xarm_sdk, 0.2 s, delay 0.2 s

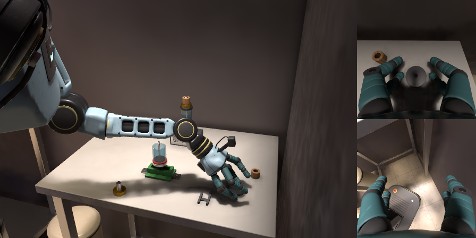R 281 -193 817, 49 38 -78, 46 -88 -14, 112, tips 19 -66 131, 19 66 131, -19 66 131, -19 -66 131. L 538 6 890, 56 -48 -67, -65 -76 0, 53, tips 19 34 131, 19 -35 131, -19 -35 131, -19 35 131. Base. Camera 139 -546 1401, 34 84 -42, 93 -38 -2
right.set_servo_cartesian([280.6, -193.3, 817.5, -169.9, -37.6, 21.5])
right.set_gripper_position(850)
right.move_thumb(18.6, -65.8, 131.2)
right.move_index(18.6, 65.7, 131.2)
right.move_middle(-18.6, 65.7, 131.2)
right.move_ring(-18.6, -65.7, 131.2)
left.set_servo_cartesian([538.4, 5.6, 889.6, -180.0, -47.7, -40.6])
left.set_gripper_position(404)
left.move_thumb(18.6, 34.2, 130.9)
left.move_index(18.6, -35.1, 130.9)
left.move_middle(-18.6, -34.7, 131.1)
left.move_ring(-18.6, 34.9, 130.8)
base.move(0.0, 0.0, 0.0)

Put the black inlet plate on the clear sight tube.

right.set_servo_cartesian([280.4, -193.4, 817.4, -169.9, -37.6, 21.5])
left.set_servo_cartesian([538.0, 5.9, 885.5, -179.9, -47.7, -40.6])
left.set_gripper_position(247)
left.move_thumb(18.6, 23.6, 130.4)
left.move_index(18.6, -21.8, 129.5)
left.move_middle(-18.6, -21.3, 129.4)
left.move_ring(-18.6, 21.8, 129.6)
base.move(0.1, -0.1, 0.0)
